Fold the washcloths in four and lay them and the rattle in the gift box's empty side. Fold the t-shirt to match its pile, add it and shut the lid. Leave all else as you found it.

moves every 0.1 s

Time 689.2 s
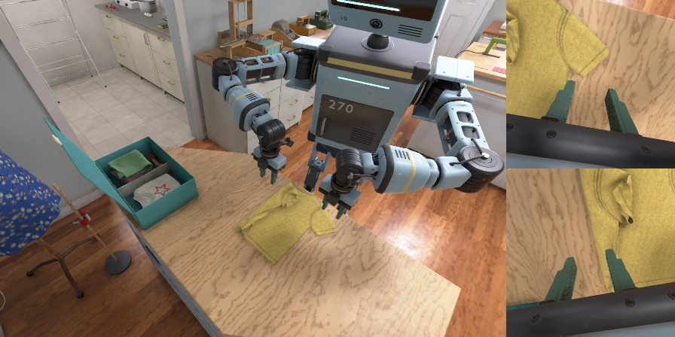C544 R514669413500600500571500429041e474597476 L565669376500600500571500430043e642611368

R493500509500502500500 L488500505500503500500 B500500515
R494501509500503500500 L490501504500503500500 B500500514
R494500508 L491500503500503500500 B500500513
R494500508500502500500 L491499503500502500500 B500501511
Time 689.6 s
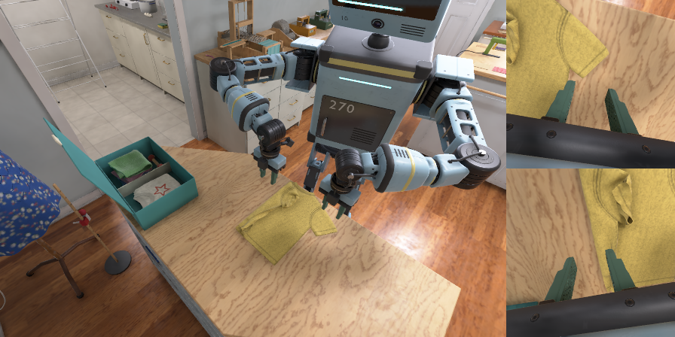C544 R514669413500600500571500430041e473597475 L565669376500600500571500430043e643612371

R494500507500502500500 L492500503500502500500 B500501510
R495500506500502500500 L493500503 B500500510
R496500505500502500500 L494500502500501500500 B500500509
R496500505 L494500502500502500500 B500500507
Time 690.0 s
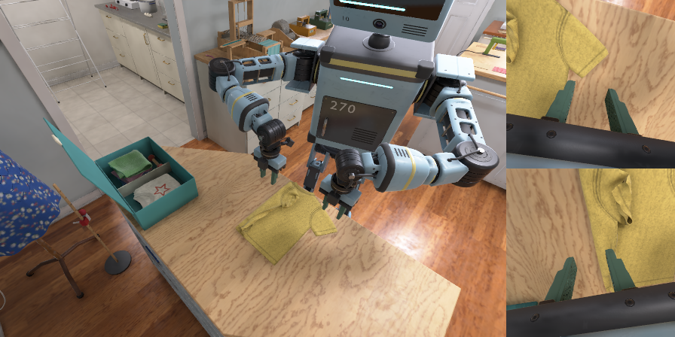C544 R514669412500600500571500430041e472597474 L565669376500600500572500430043e643612372

R497500504500501500500 L495500502 B500500506
R498500503500501500500 L496500501500501500500 B500500505
R498500503 L497500501 B500500504
B500500503
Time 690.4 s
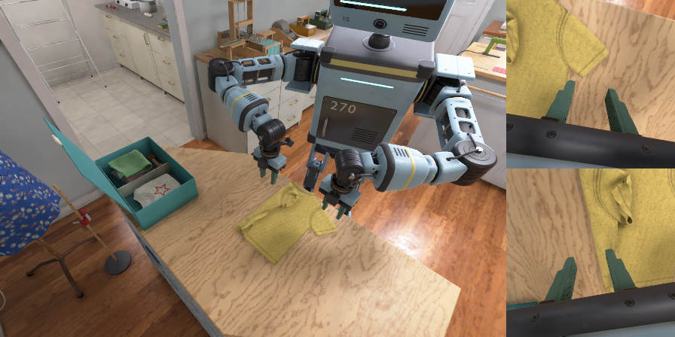C544 R514669413500600500571500430041e471597474 L565669376500600500571500430043e643612374

R499500501500501500500 L499500501
hold
hold
R499501491 L502501501
